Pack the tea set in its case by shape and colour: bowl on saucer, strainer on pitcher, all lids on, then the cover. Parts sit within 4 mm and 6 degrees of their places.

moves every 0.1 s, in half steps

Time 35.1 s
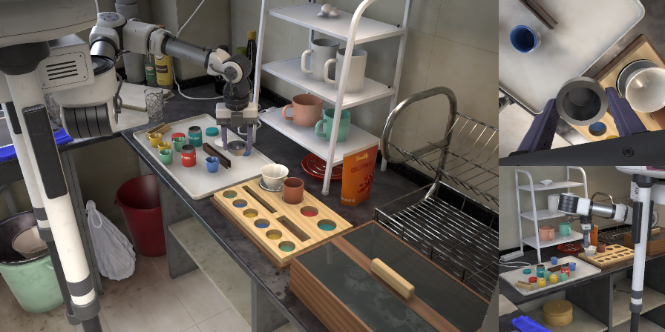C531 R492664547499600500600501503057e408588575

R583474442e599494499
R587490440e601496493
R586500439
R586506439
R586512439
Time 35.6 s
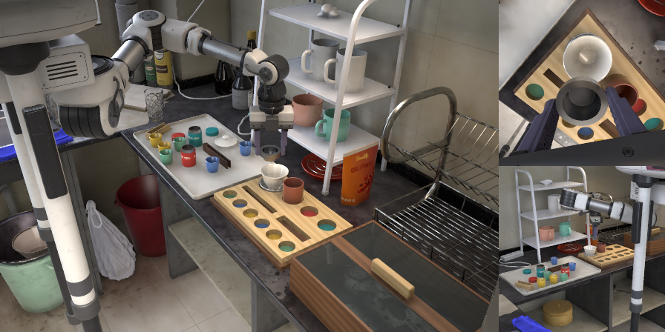C531 R515662531498600500600502503057e436588572

R576524446e590518474
R560536458e567520479
R537540475e542522486
R515536490e518520496
R504524498e504512500
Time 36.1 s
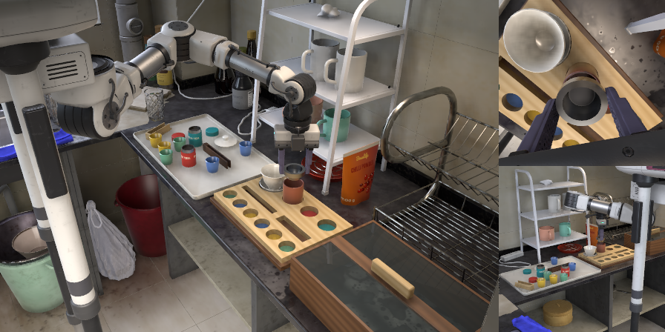C531 R528670521499600500600501503057e452594567

R500510500
hold
hold
hold
R498502501
R497506499
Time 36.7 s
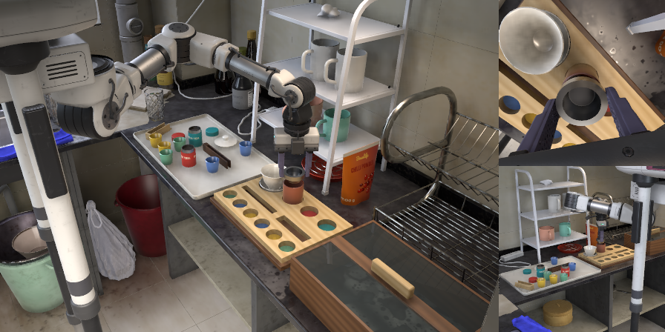C531 R528672521499600500600501502057e452594567

R497510499
R499510498
R499510498
R500510500
R500510500
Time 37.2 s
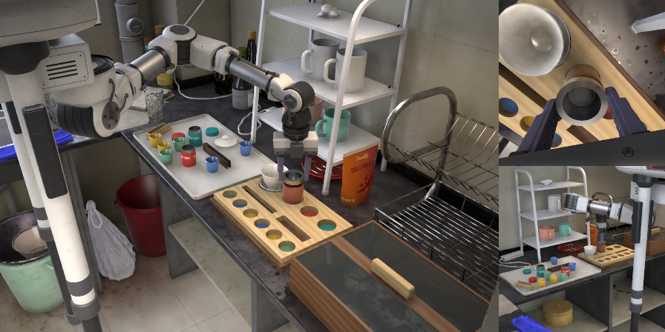C531 R527675521499600500600501502057e452596567

R500510500
R500512500
R500512500
R500508500
hold
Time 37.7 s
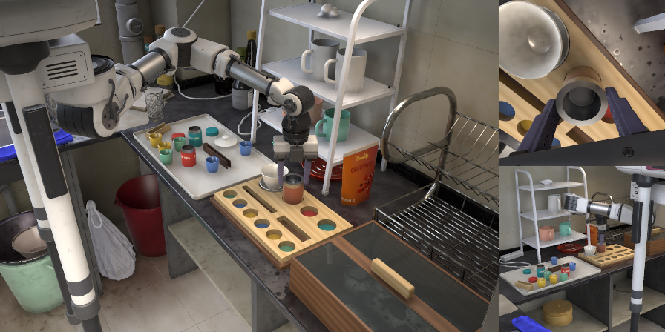C531 R527677521499600500600501502057e453597567

hold
R500500500500502500510
hold
hold
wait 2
R500498500
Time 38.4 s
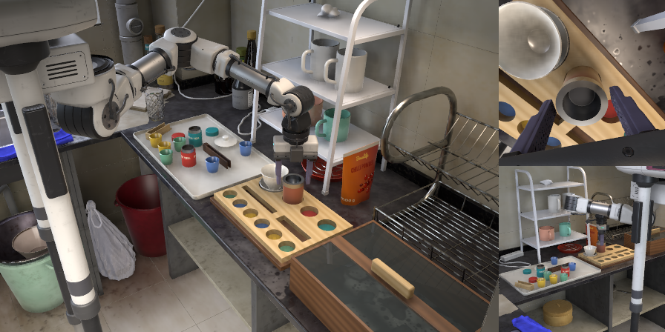C531 R527677521499600500600501502067e453598567

R498494501
R496482502
R490470507
R467462525e460470513
R442464546e429468523
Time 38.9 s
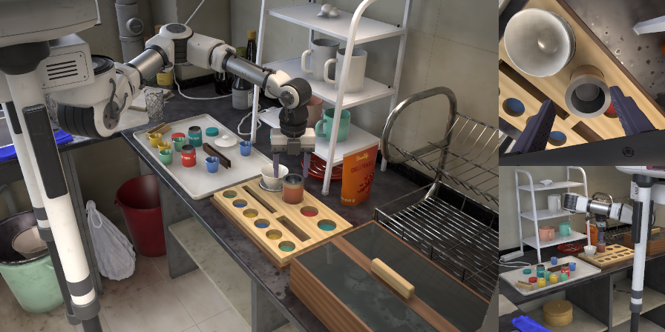C531 R524672523499600500600501502067e448594569

R423474557500502500500e407474527
R417484562e399488526
R415492563498502501500e394488520
R416496565498502501500
R414500566500504500500
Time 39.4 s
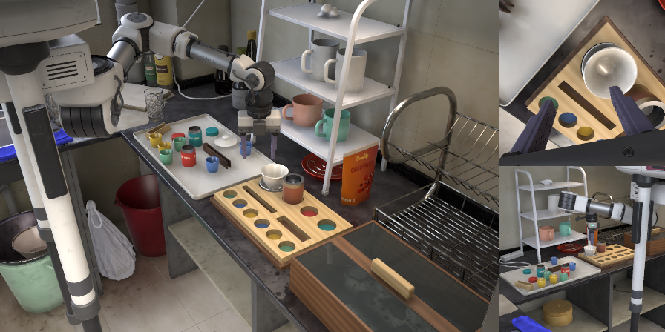C531 R503667540500600499600500500067e421589575

R415500563
R415500563501502502500e399492493
R415500563501502502500e400490486
R413500564500504500500e399494480
R413500564e401500475
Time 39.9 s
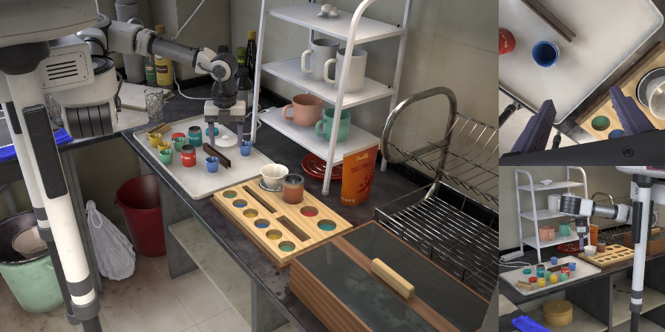C531 R480667557500600499600500497067e392589572

R416502565500502500500e410498470
R415506563501502502500
R415510563501502502500
R419516562500502500500
R433528550500502500500e449512473
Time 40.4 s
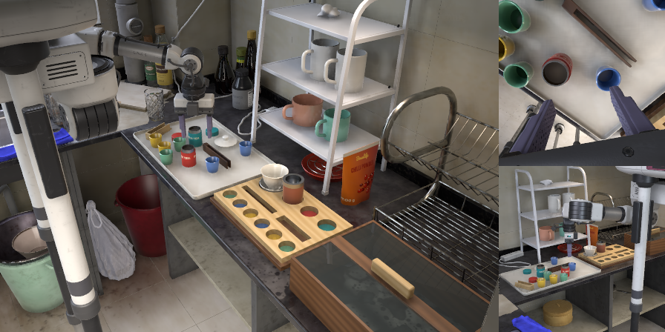C531 R457669575500600499600500495067e369591564

R451536537
R475536521
R493532508
R500520500
hold
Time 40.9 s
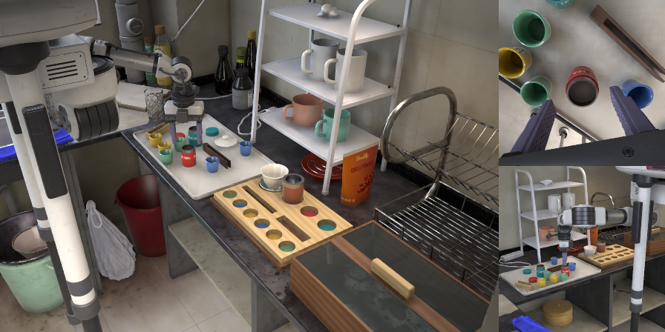C531 R451677580500600499600500494067e365594562

hold
hold
R501516502500500500493
R501534502
R502544499
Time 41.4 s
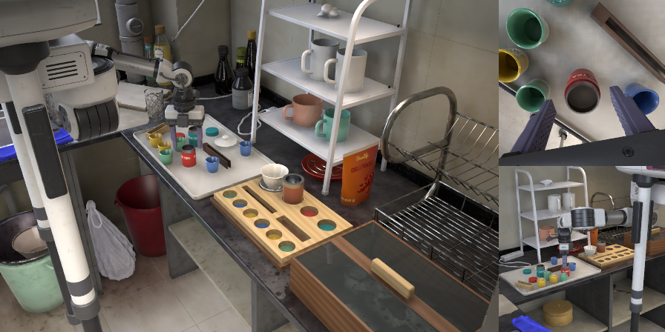C531 R451682580500600499600500494066e365597562

R500542500
R500534500e504514505
R500524500e506506504
R500512500
hold
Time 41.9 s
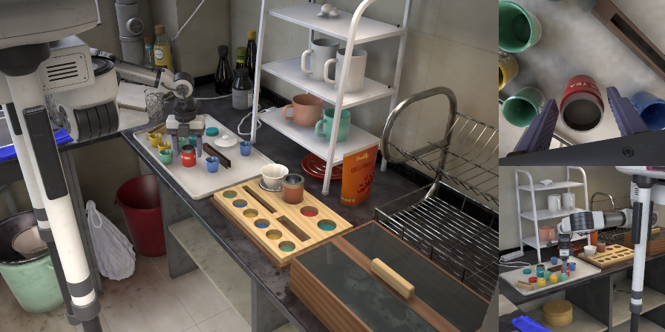C531 R451689580500600499600500494060e366600563

hold
R500500500500500500460
R500500500500500500460
R500500500500500500460
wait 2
R500500500500500500460
R500500500500500500490
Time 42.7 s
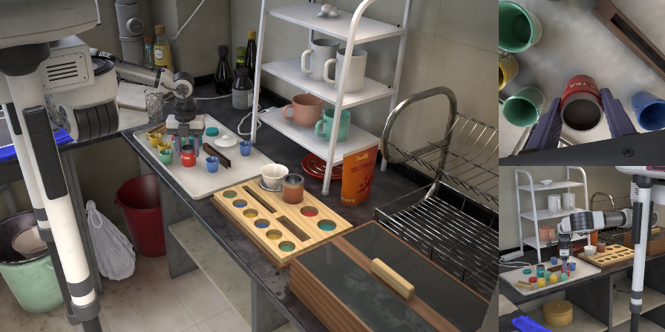C531 R451689580500600499600500494044e366600563

R500500500500500500490
R500500500500500500490
hold
R500498500
hold
R500494500
R500478500
R502458499
R509430491
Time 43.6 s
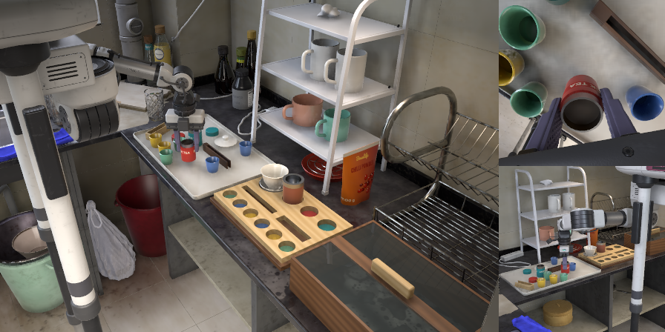C531 R451682580500600500600500494044e366598563

R517410485e505452496
R533408471e516448501
R549416459e533450508
R565434446
R574452437
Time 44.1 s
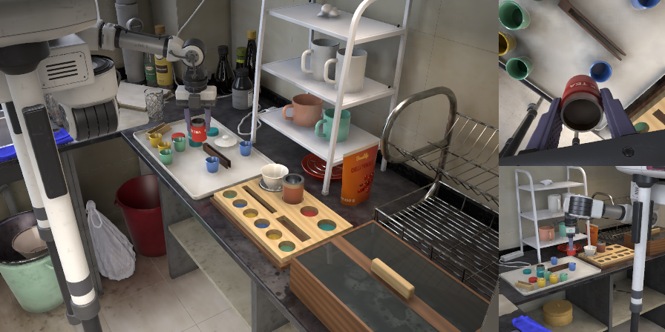C531 R463661569500600500600500494044e372586564

R581472432
R583486429e585484530
R585496428e595486527
R587498427e603492524
R586500430e609500518
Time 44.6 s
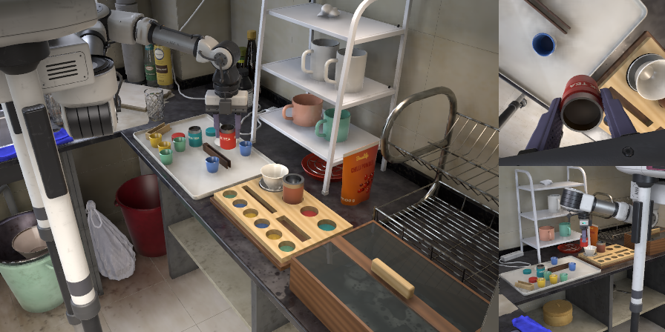C531 R486658550500600500600500494044e397582572

R586500430e608498512
R585500428e609500505
R585500428e610502498
R585500428e610500489
R585500428
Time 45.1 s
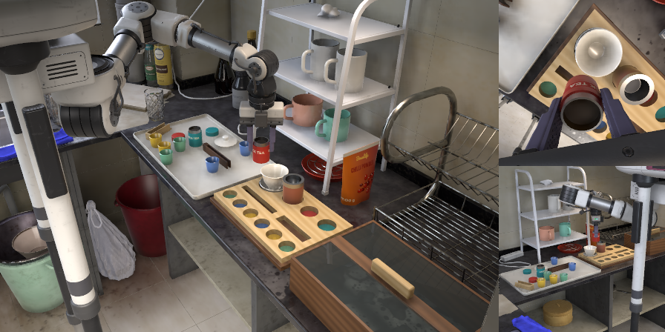C531 R509658530499600500600501494044e427582572

R585500428
R583504429
R584512430e602514464
R582522431e599514457
R572540438e588522457
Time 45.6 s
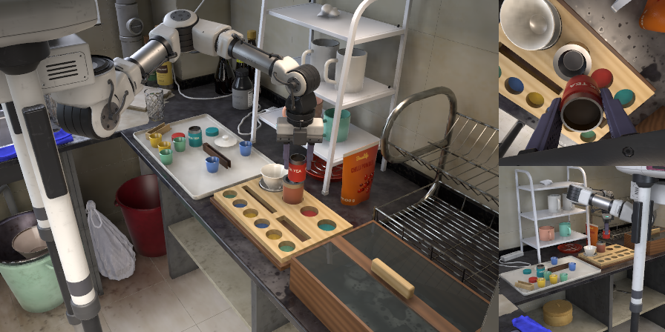C531 R531662511499600500600501494044e455585563

R561556451
R535570472
R514576491
R502562499
R500540500e504520500
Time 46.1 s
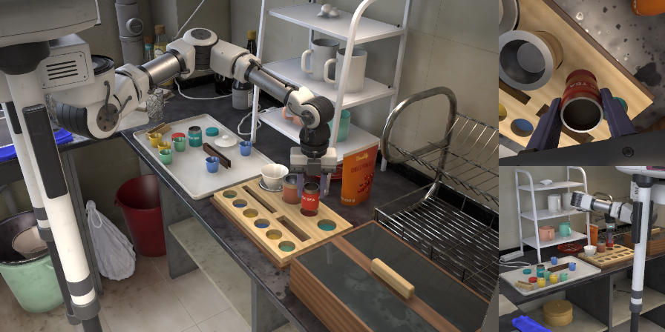C531 R537679505499600500600501494044e467596558

R498520501e502504499
hold
hold
hold
R501502502
R501506502
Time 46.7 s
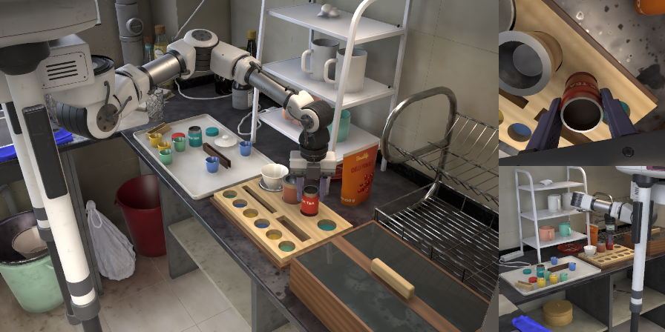C531 R537681506500600500600500494044e467597558

R499510503
R498512501
R500512500
R500510500
R500510500
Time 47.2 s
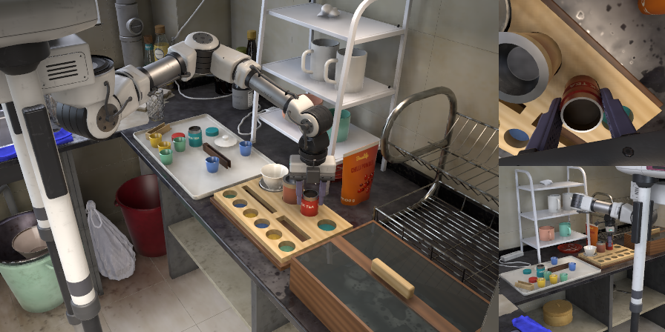C531 R537684506500600500600500494044e467598558

R500510500
R500512500
R500512500
R500508500
hold
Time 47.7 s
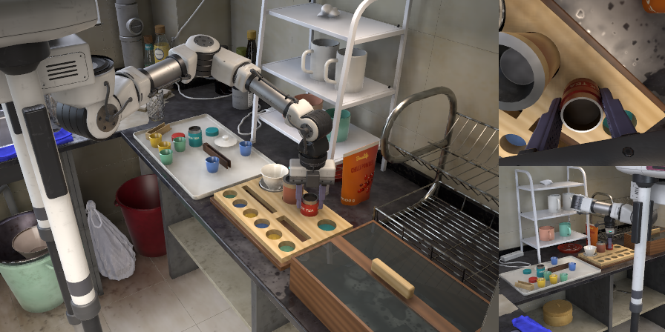C531 R537687506500600500600500494044e468600558

R500500500
hold
hold
R500500500501500502515
hold
R500500500500500500500
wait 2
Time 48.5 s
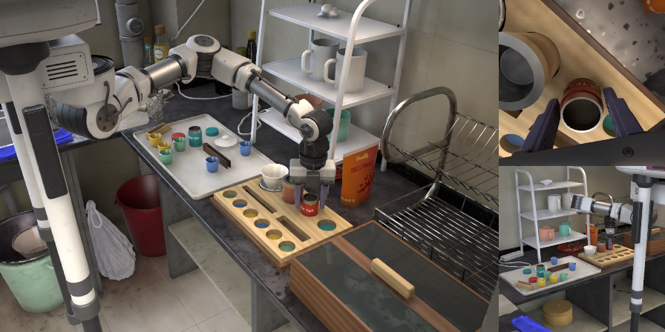C531 R537687506499600500600501494059e468600558

hold
hold
R500498500
R500488500
R500470500
R498450501e492468502
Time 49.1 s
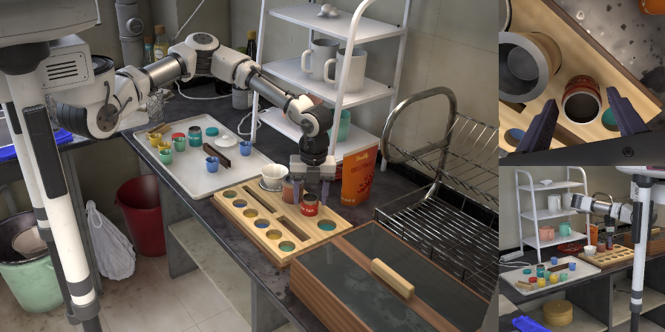C531 R537682506499600500600501494059e468599558

R495434504e485458505
R484434521e469460515
R461446548e447464528
R445464569e423476542
R435478581500502500500e412482543
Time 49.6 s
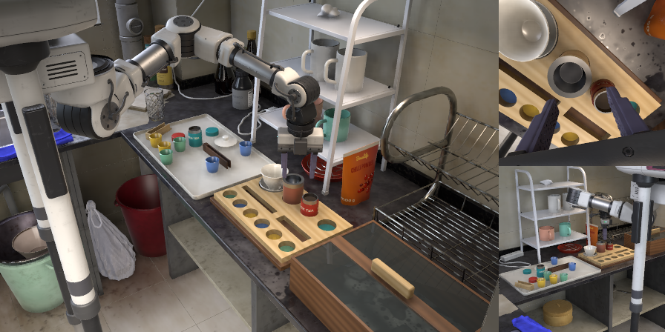C531 R528668517500600500600500494059e456589564

R433490586e406488541
R433496586e406490535
R431498587499502503500e407490527
R431500587e408496522
R431500587500502500500e406496517
